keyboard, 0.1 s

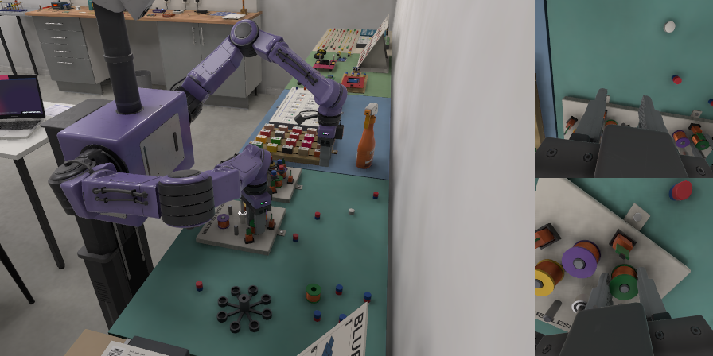R -39 693 859, 0 100 0, 49 0 -87, 35. L 178 586 1054, 0 100 0, -27 0 -96, 44. Base. Camera 732, 0 53 85, 100 1 0

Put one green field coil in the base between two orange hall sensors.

R> r1 x11
